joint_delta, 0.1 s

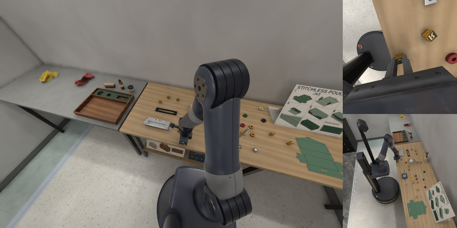R joints -32 42 116 0 23 -61, 332 170 30, 0 0 -100, 100 5 0, 17. Torso joints 528. Base. Camera 13 172 745, 58 14 -80, 24 -97 0

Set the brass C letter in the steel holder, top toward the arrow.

R498455499500546527483 B500500500
